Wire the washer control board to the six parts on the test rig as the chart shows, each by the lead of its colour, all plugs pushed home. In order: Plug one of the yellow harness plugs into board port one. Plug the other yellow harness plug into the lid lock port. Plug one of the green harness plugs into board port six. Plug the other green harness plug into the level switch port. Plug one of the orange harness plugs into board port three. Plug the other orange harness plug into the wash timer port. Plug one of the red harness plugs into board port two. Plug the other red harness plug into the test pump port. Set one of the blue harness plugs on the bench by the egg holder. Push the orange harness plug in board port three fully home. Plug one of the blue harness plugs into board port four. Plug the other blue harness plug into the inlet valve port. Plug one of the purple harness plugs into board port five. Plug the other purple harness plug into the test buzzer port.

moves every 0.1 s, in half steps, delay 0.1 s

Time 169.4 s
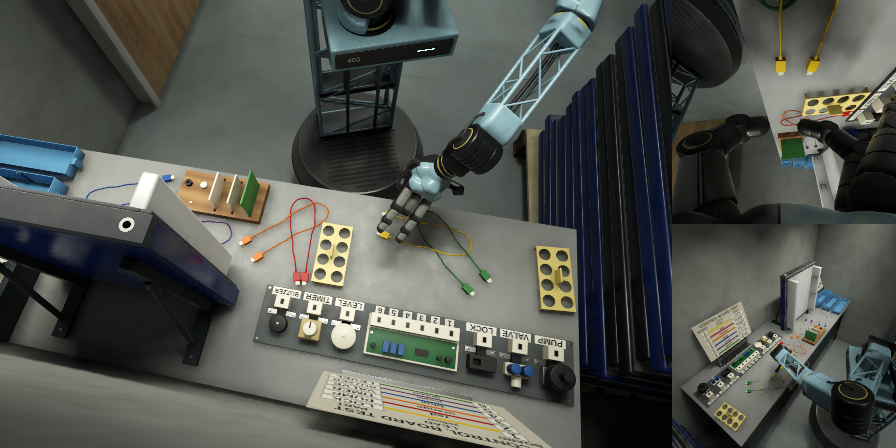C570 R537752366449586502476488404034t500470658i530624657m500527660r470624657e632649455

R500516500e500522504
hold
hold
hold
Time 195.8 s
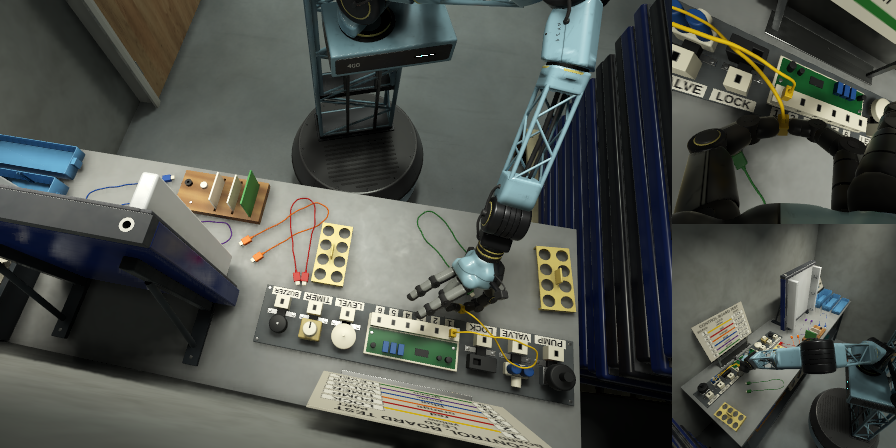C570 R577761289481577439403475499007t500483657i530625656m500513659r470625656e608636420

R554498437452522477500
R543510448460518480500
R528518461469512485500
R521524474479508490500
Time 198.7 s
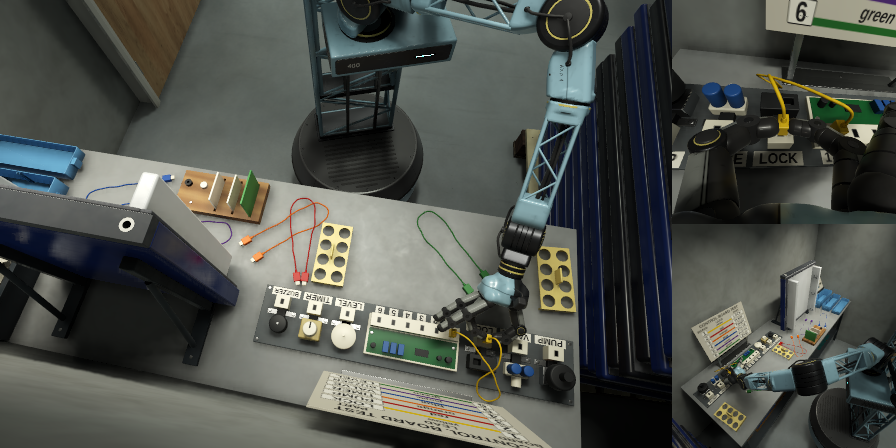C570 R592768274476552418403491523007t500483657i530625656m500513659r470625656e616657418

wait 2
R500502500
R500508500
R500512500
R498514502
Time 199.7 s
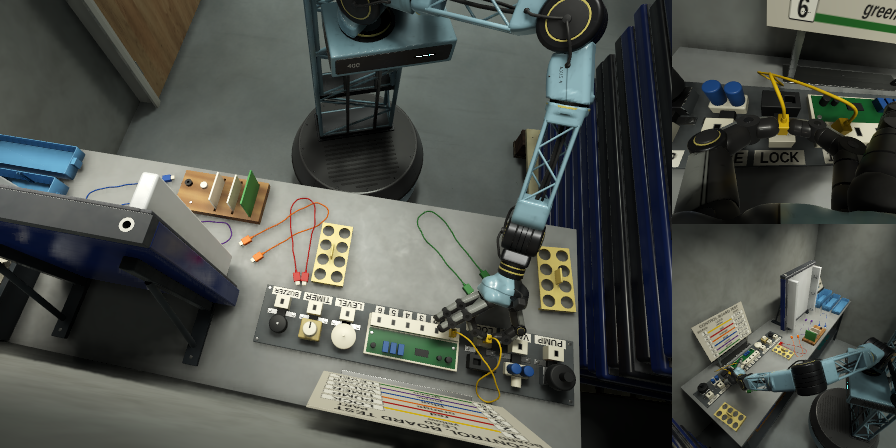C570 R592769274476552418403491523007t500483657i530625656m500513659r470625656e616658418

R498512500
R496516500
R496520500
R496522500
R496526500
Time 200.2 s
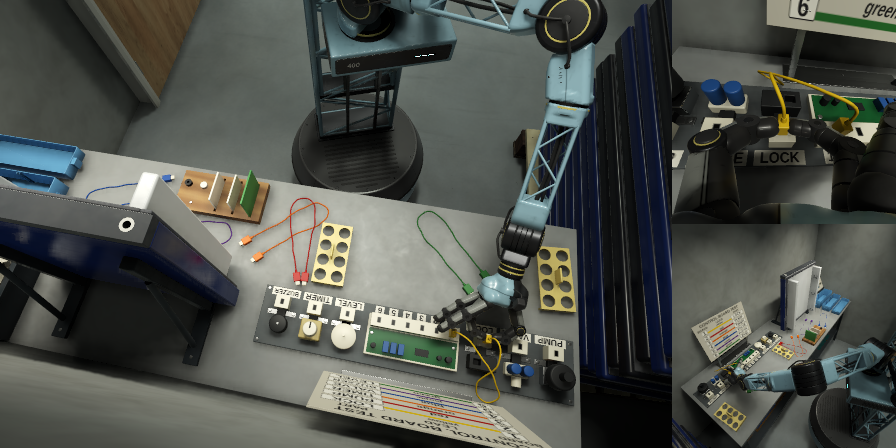C570 R592770274476552418403492523007t500483657i530625656m500513659r470625656e616658417

R496526498
R496528498
hold
hold
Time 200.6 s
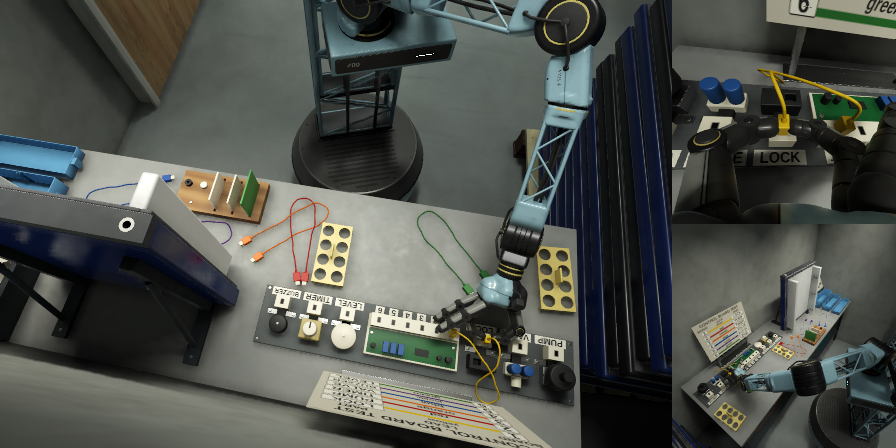C570 R592771274476552418403492523008t500483656i530625656m500514659r470625656e616659417

R498512500
R500498500
R502494500
hold
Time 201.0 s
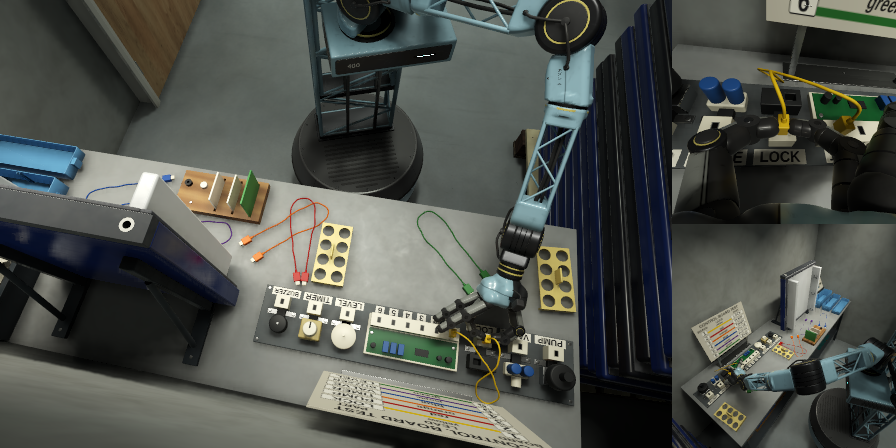C570 R592771274476553418403492523007t500483657i530625656m500513659r470625656e615658417

hold
Rt500513493m500478486
Rt500504498m500491496
Rt500499500m500499500
Rm500500499
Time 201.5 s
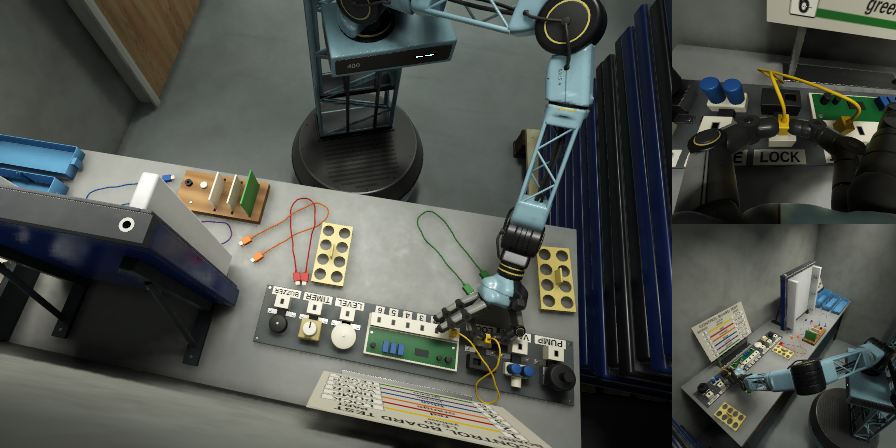C570 R592770274476552418403491523008t500483657i530625656m500514660r470625656e615658417

Rt500499500m500500499
Rm500500499
Rt500497499m500501499
Rt500492500m500506499
Rt500489501m500511500r500500501
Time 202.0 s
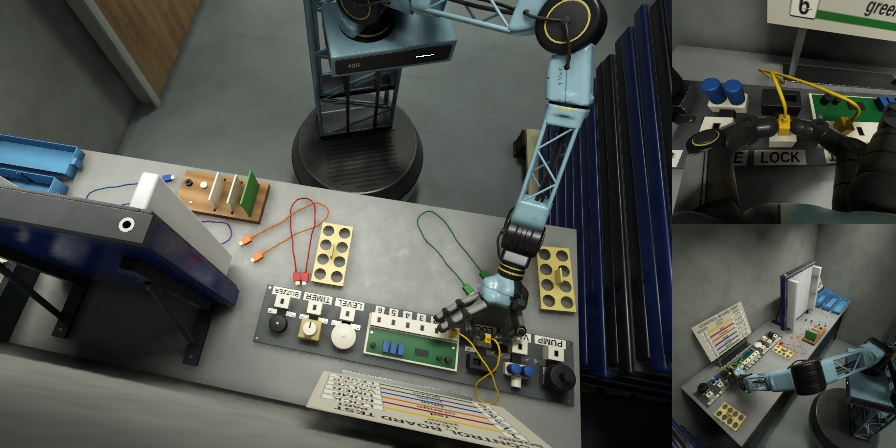C570 R593770274476552418403491523013t500481657i530625656m500517660r470625656e615658417

Rm500511500
Rt500495501m500506501r500499501
Ri500499501m500502500
hold
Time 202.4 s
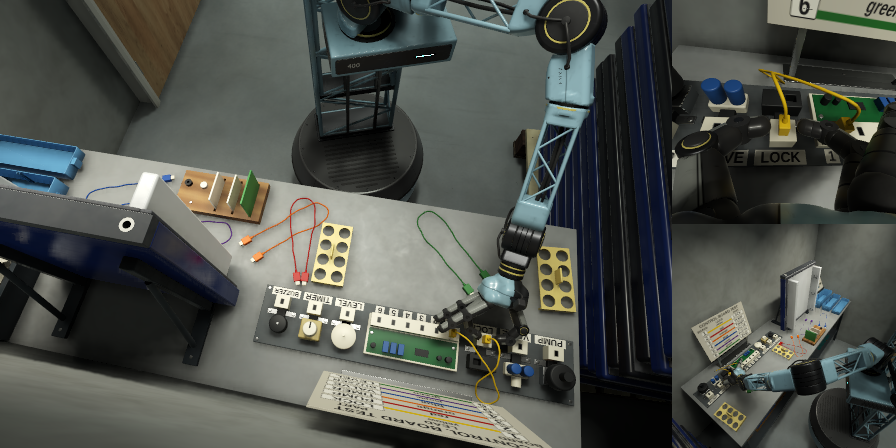C570 R593770274476552418403491523033t500471658i530625656m500527660r470625656e615658417

hold
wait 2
R501496506
R503490514
R507480529e511480527
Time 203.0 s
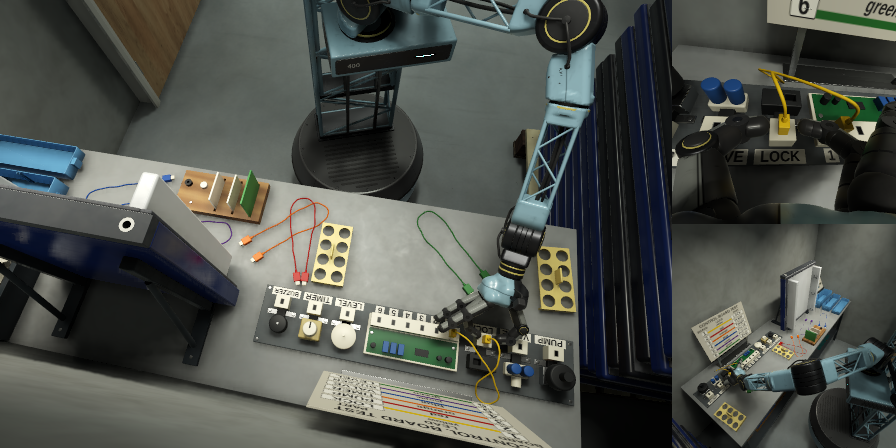C570 R593770274476552418403491523034t500470658i530625657m500527660r470625657e615658417

R510470539e514470538
R515454550e513454548
R515442556502498502500
R511442553505494507500
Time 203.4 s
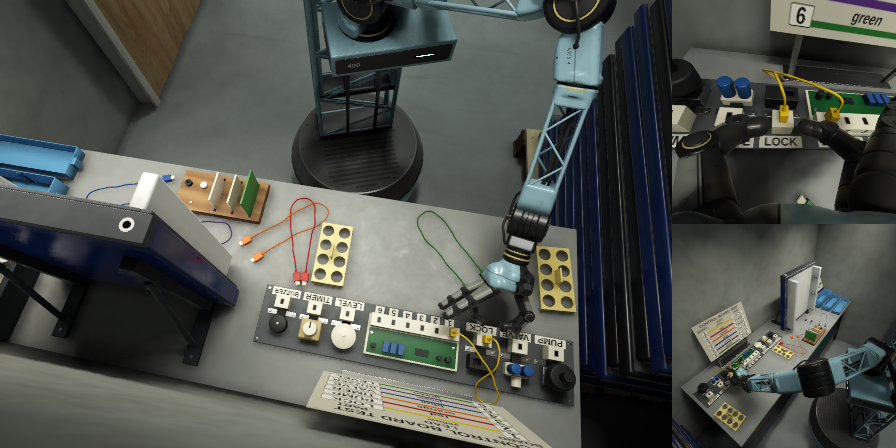C570 R595763283476552418403491522034t500470658i530625657m500528660r470625657e618652424

R505446547509488513500
R499458534514480521500
R493468525519474528500
R488486517523466534500
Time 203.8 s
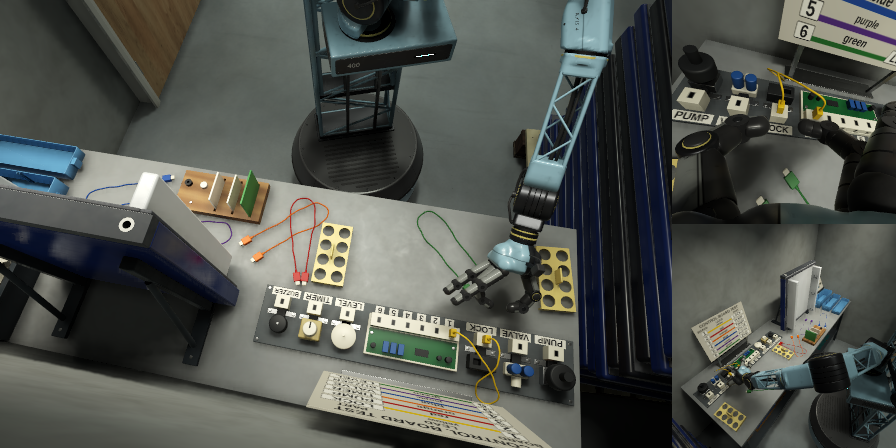C570 R596753291479556419403479511034t500470658i530625657m500528660r470625657e617639433

R487502513526460539500
R483508510526456541500
R487510513526454539500
R487508513525452537500
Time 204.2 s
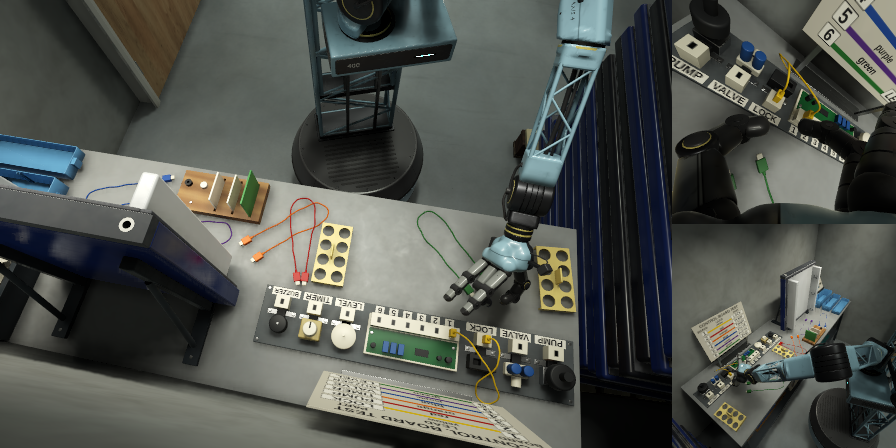C570 R594753294485564425413455479034t500470658i530625657m500528660r470625657e613632432

R487510513523450536500
R491510513521448534500
R492510515521448532500
R491508513519448532500
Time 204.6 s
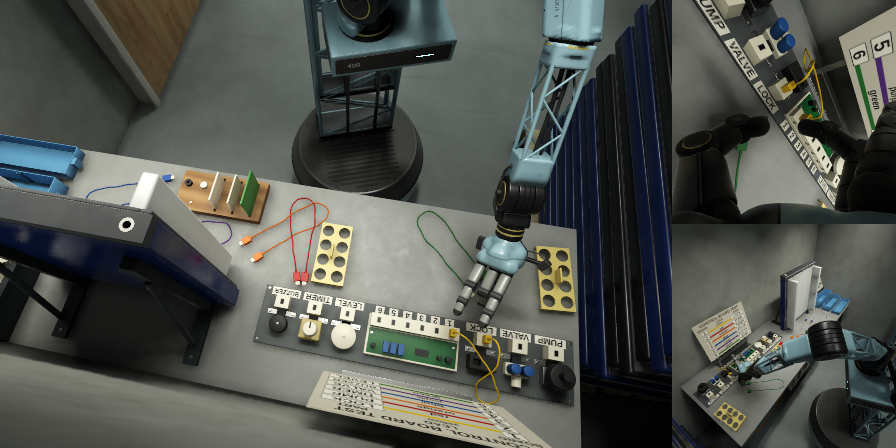C570 R592755297492572431441441445034t500470658i530625657m500528660r470625657e601622424

R493510513517446532500
R495510514515444530500
R495508512513442527500
R495510512511442527500
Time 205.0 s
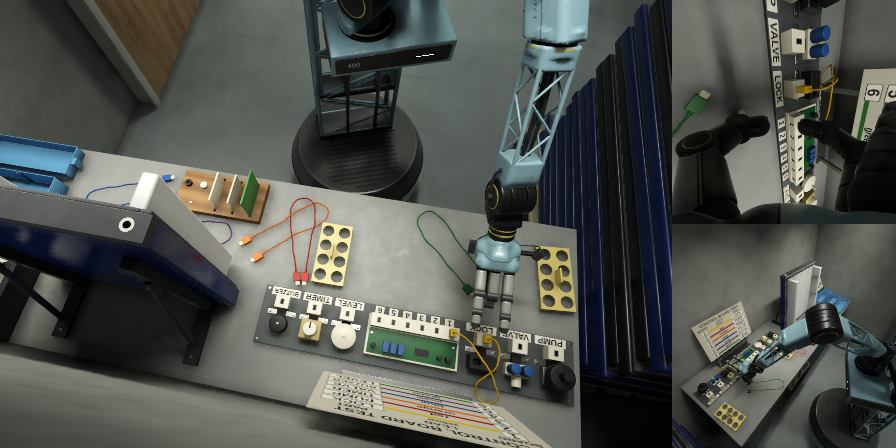C570 R591757300499578437475439425034t500470658i530625657m500528660r470625657e588615417

R495510514509442527500
R497510514508442525500
R497510512506440525500
R497512512506440525500
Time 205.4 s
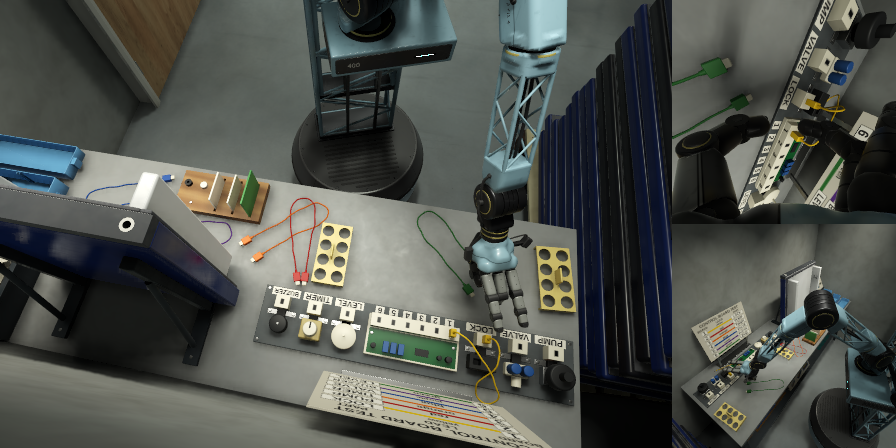C570 R590759302507582443520443420034t500470658i530625657m500528660r470625657e575610409

R497510512504438522500
R497508510502438520500
R495508508500438520500
R499512508498438520500
